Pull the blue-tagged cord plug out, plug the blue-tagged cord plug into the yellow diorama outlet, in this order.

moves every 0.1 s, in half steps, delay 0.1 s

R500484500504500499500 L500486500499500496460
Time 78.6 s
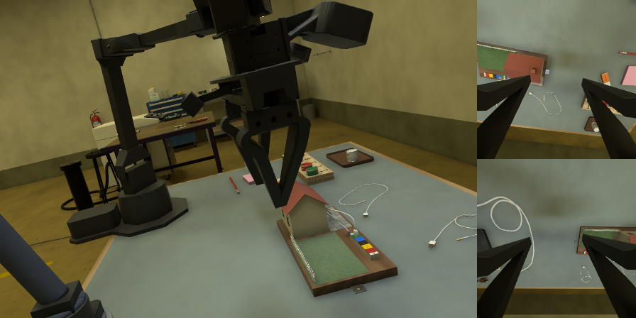C514 R501530324500600499479501598066 L504530413499600501479499598066

L504488496497494497460
L508492489497486497460
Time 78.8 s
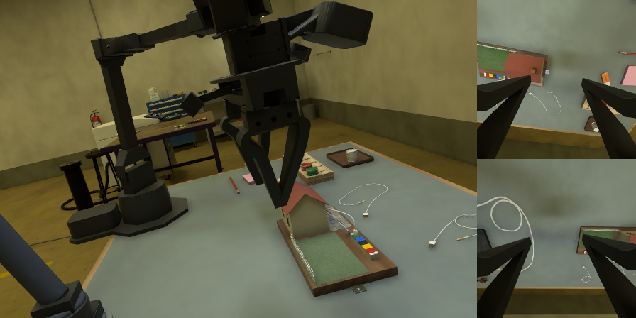C514 R501530324500600499479501598066 L504530413499600501479499598061

L520498474496474499466
L532508459496462499500
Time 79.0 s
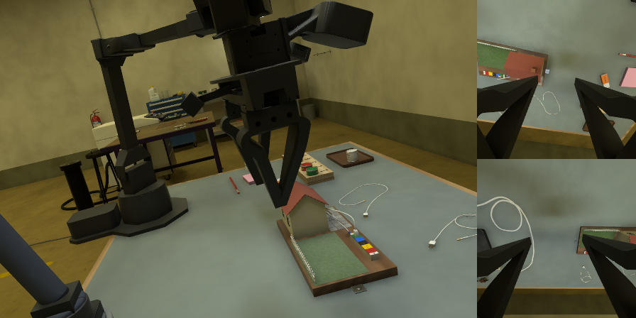C514 R501530324500600499479501598066 L505530412499600500475500597043

L540516444494454500500
L546520436494450500500
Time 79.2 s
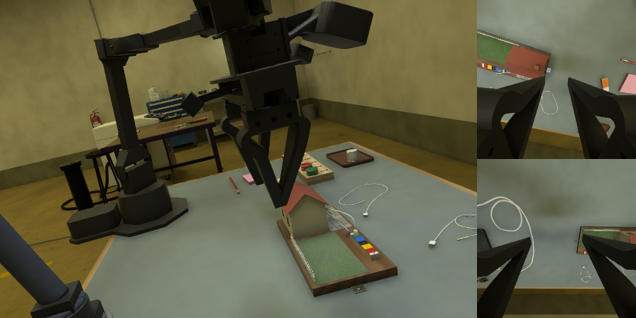C514 R501530324500600499479501598066 L507531410499600500465500594025

L549524433492450500500
L549528430492448500500
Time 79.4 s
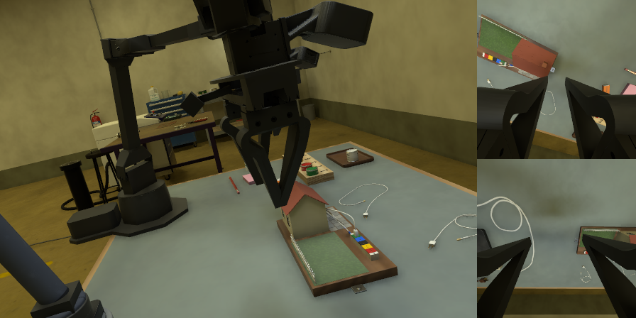C514 R501530324500600499479501598066 L510534405498600499452500587022

L550530432492448500500
L550532432494448500500
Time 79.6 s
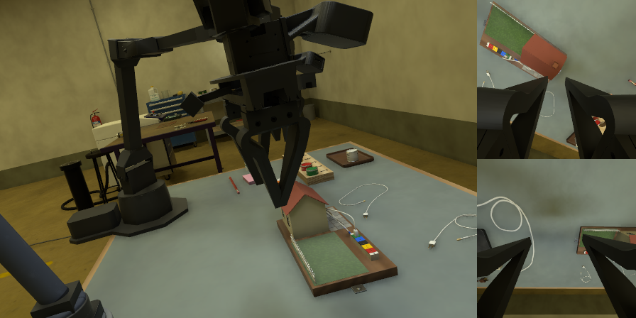C514 R501530324500600499479501598066 L514536401498600497439501579022

L550532432494448500500
L549532433493448499500
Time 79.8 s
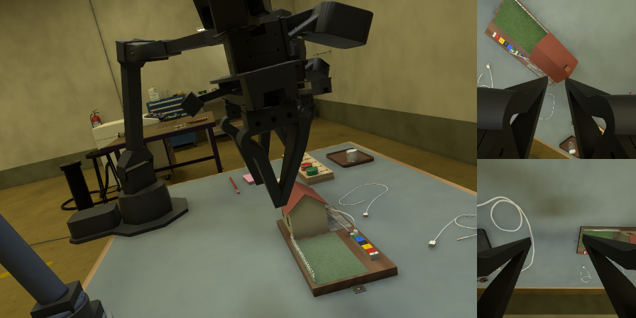C514 R501530324500600499479501598066 L517540396497600496428501569022

L547532434493448499500
L546536436492448500500
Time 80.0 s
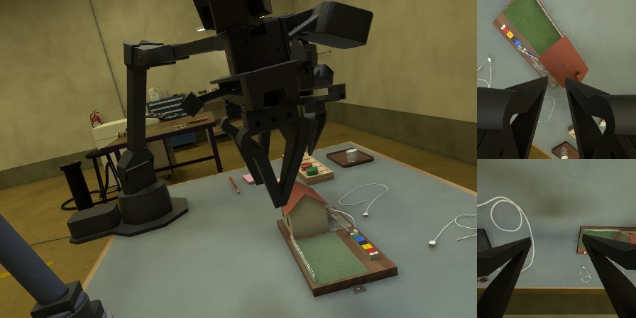C514 R501530324500600499479501598066 L520543391497600494419501558022

L545540437492448500500
L543542439492448500500
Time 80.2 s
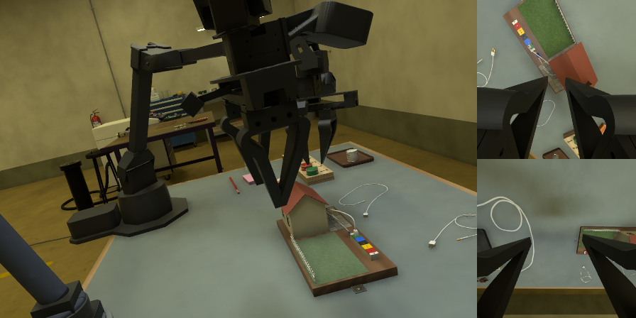C514 R501530324500600499479501598066 L524547387497600493411501545022

L540544442493448499500
L536546446493448499500
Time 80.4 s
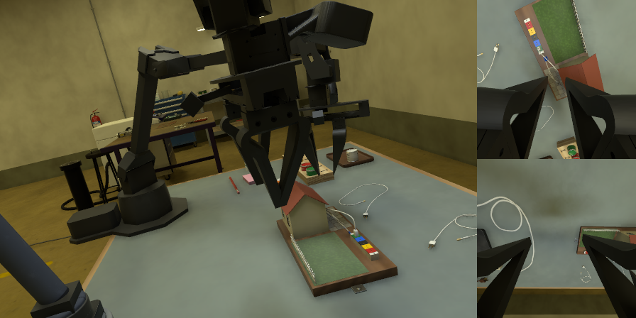C514 R501530324500600499479501598066 L527551383498600491405501532022

L532546453493448499500
L526542459492450500500
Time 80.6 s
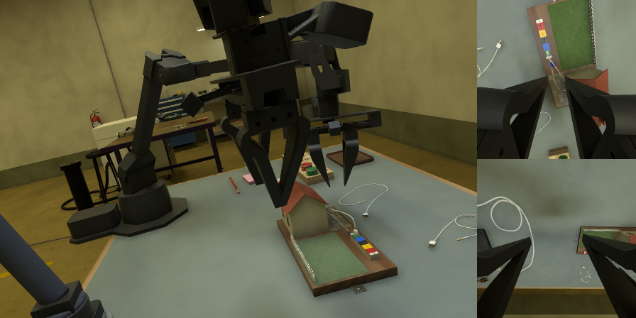C514 R501530324500600499479501598066 L529555380499600490402500517022

L521532467493454499500
L515520476493464499500
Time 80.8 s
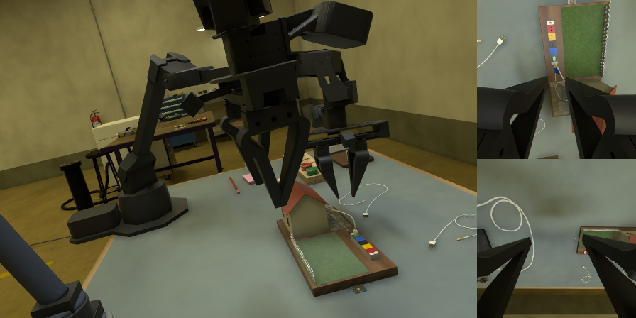C514 R501530324500600499479501598066 L531560377499599489400499503022

L511508480494476497500
L508498486
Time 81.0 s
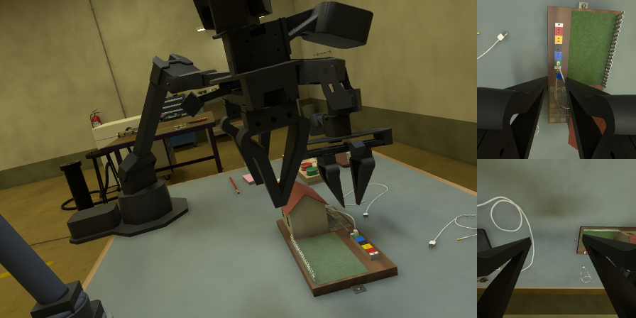C514 R501530324500600499479501598066 L532562376500599488400499493022

hold
L504490490497498497500
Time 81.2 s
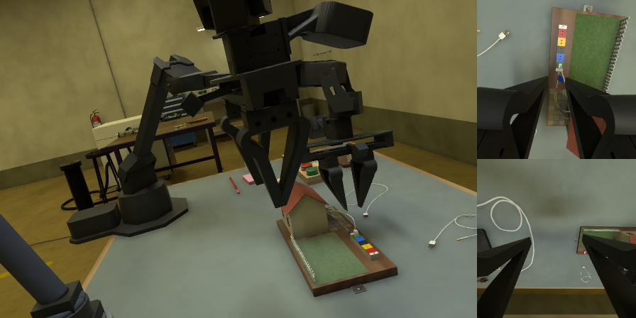C514 R501530324500600499479501598066 L532563376500599488401499490022

hold
hold
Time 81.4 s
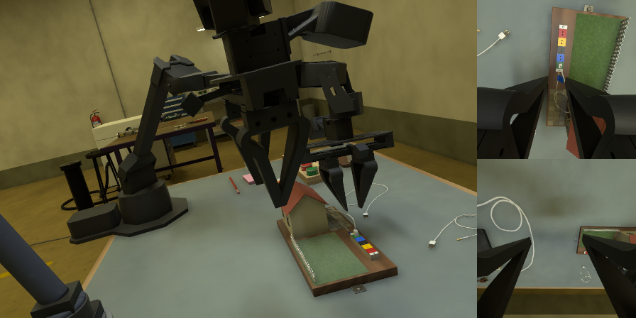C514 R501530324500600499479501598066 L532563376500599488401499489022

L503484489497500494500
L501478482496502490500
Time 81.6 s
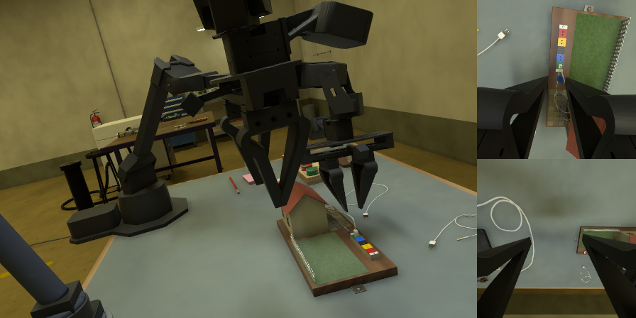C514 R501530324500600499479501598066 L532564375500599488401499489022

L501484476494502489500
L497494472494504486500
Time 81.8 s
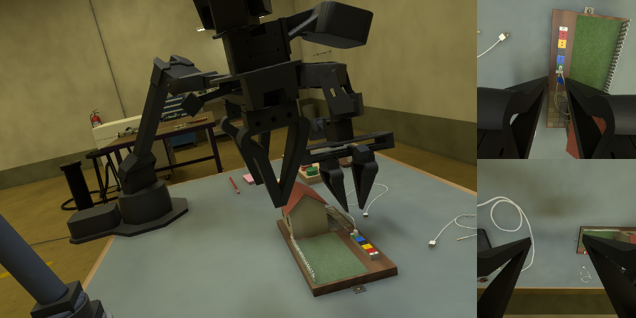C514 R501530324500600499479501598066 L532564374501599488401500489022

L495502476
L497506480494504489500
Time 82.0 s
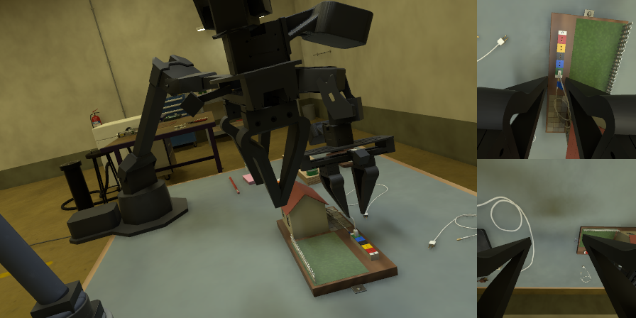C514 R501530324500600499479501598066 L532566373503599487400502490022

L500500486494504489500
L501496490
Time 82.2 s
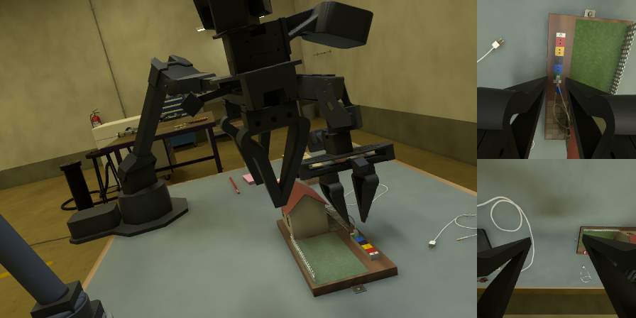C514 R501530324500600499479501598066 L531568372505599486400503491022

L503488491494502492500
hold
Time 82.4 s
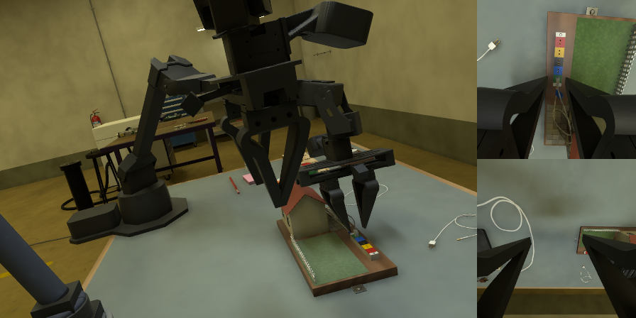C514 R501530324500600499479501598066 L531570371506599486400504492022

hold
L503472494
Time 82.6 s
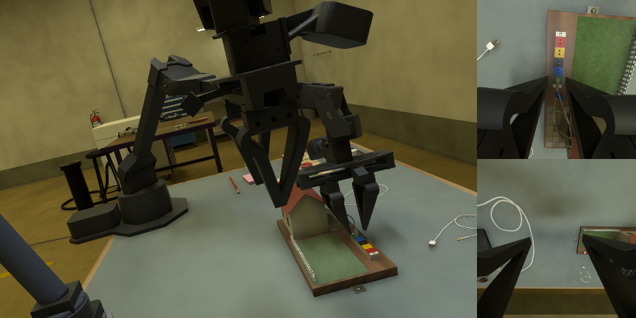C514 R501530324500600499479501598066 L531571371506599486400505492022

L503472494494500494478
L503470494
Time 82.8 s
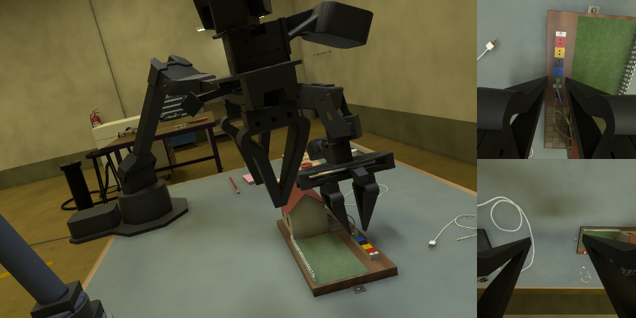C514 R501530324500600499479501598066 L531571371506599486400505492022

hold
hold
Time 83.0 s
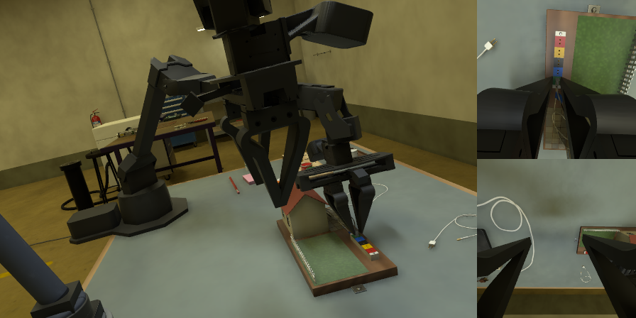C514 R501530324500600499479501598066 L531572371506599485400505492006

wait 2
L510450493494500492500
L513434490491500489500
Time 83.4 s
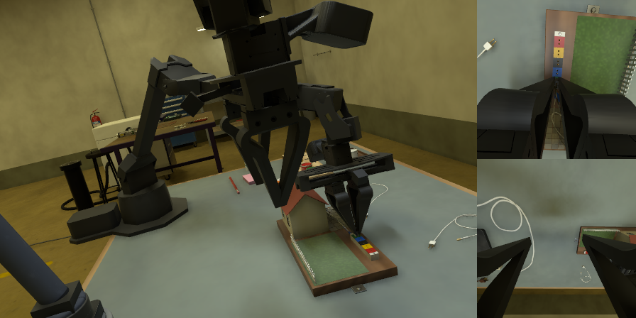C514 R501530324500600499479501598066 L531572371506599485400505492004

L515422490490500487500
L517410488489500486500
L517402488
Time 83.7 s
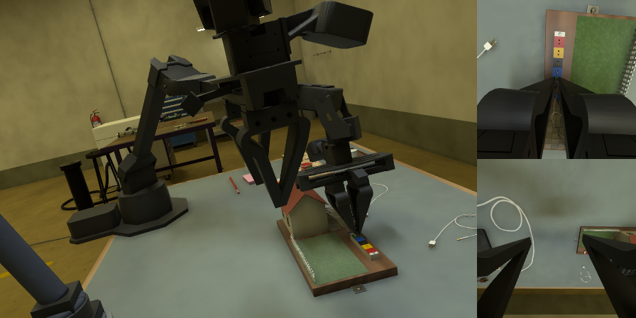C514 R501530324500600499479501598066 L531572371506599486400504492004

L515400490
L514408489490498487500
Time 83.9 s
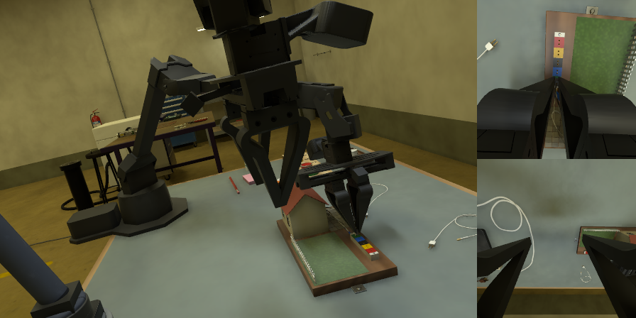C514 R501530324500600499479501598066 L531571371505599486400504492004

L513420490491498489500
hold
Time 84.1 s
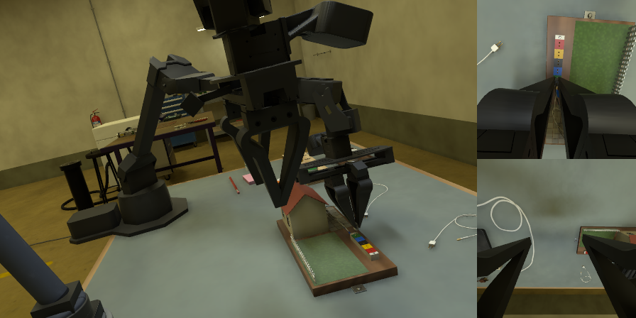C514 R501530324500600499479501598066 L531568371506599485400505492004

L508442494
hold
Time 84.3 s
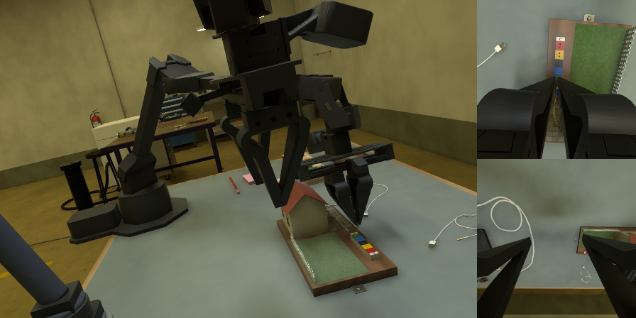C514 R501530324500600499479501598066 L531567371506599485401505491004

hold
L507460487496500493500
L504474482499500496500
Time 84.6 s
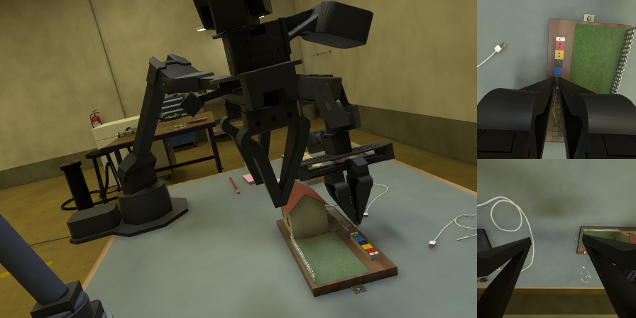C514 R501530324500600499479501598066 L531567371506599485401505491004

L505472472
L502476463499502499500
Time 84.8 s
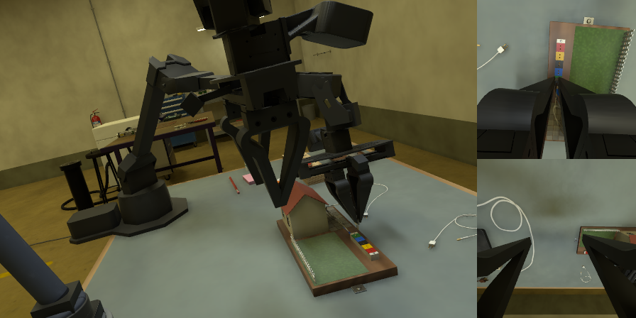C514 R501530324500600499479501598066 L532566370507599485401506491004

L504480459
L505482458
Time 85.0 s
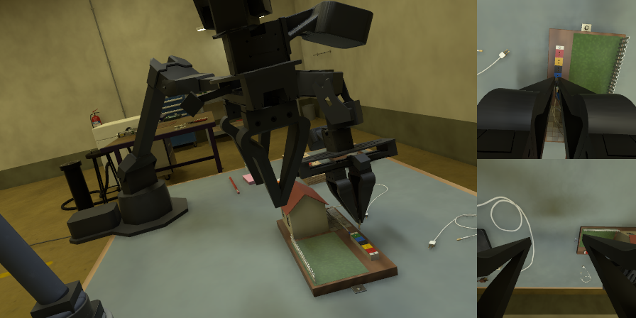C514 R501530324500600499479501598066 L532566368506599485401505491004

L504486462499500499500
L504490467
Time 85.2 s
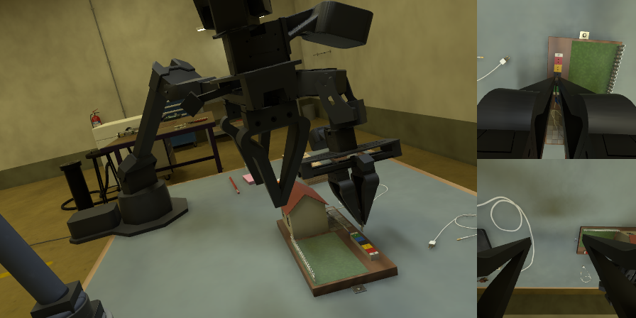C514 R501530324500600499479501598066 L532565365506599485401505491004

L503496477
L501502484499502499500
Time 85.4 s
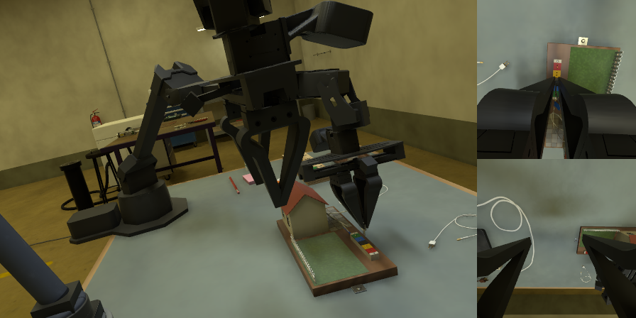C514 R501530324500600499479501598066 L532566363506599485400504491004

L501502493
L503498494
